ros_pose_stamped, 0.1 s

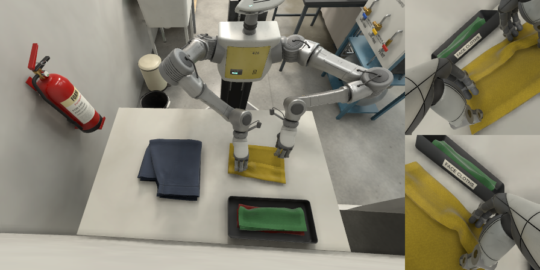R 633 -28 29, 7 0 -100, 100 3 7, 63, tips 12 11 134, 25 91 135, 6 90 135, -11 91 131. L 576 151 47, 3 0 -100, -99 13 -3, 28, tips 15 -29 134, 25 -72 135, 6 -73 135, -12 -73 131. Base. Camera 984 -165 919, -48 -6 -87, -5 100 -4
right_pose: {position: {x: 0.6333, y: -0.0277, z: 0.0289}, orientation: {x: 0.697, y: 0.716, z: 0.026, w: 0.024}}
right_gripper: {position: 0.0629}
right_thumb: {thumb_x: 0.0122, thumb_y: 0.0114, thumb_z: 0.1339}
right_index: {index_x: 0.0251, index_y: 0.0908, index_z: 0.1355}
right_middle: {middle_x: 0.0065, middle_y: 0.0903, middle_z: 0.1354}
right_ring: {ring_x: -0.0114, ring_y: 0.0913, ring_z: 0.1312}
left_pose: {position: {x: 0.5757, y: 0.1511, z: 0.0475}, orientation: {x: -0.660, y: 0.751, z: -0.009, w: 0.010}}
left_gripper: {position: 0.0278}
left_thumb: {thumb_x: 0.0150, thumb_y: -0.0286, thumb_z: 0.1339}
left_index: {index_x: 0.0246, index_y: -0.0724, index_z: 0.1351}
left_middle: {middle_x: 0.0063, middle_y: -0.0727, middle_z: 0.1351}
left_ring: {ring_x: -0.0115, ring_y: -0.0731, ring_z: 0.1310}
base: {forward: 0.0000, left: 0.0000, turn_left: 0.000}

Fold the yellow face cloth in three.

right_pose: {position: {x: 0.6336, y: -0.0283, z: 0.0255}, orientation: {x: 0.697, y: 0.716, z: 0.024, w: 0.023}}
right_gripper: {position: 0.0634}
right_thumb: {thumb_x: 0.0116, thumb_y: 0.0113, thumb_z: 0.1339}
right_index: {index_x: 0.0250, index_y: 0.0910, index_z: 0.1355}
right_middle: {middle_x: 0.0065, middle_y: 0.0912, middle_z: 0.1354}
right_ring: {ring_x: -0.0114, ring_y: 0.0915, ring_z: 0.1312}
left_pose: {position: {x: 0.5755, y: 0.1510, z: 0.0477}, orientation: {x: -0.660, y: 0.751, z: -0.009, w: 0.010}}
left_gripper: {position: 0.0285}
left_thumb: {thumb_x: 0.0148, thumb_y: -0.0279, thumb_z: 0.1343}
left_index: {index_x: 0.0243, index_y: -0.0726, index_z: 0.1348}
left_middle: {middle_x: 0.0067, middle_y: -0.0734, middle_z: 0.1353}
base: {forward: 0.0001, left: 0.0000, turn_left: 0.000}
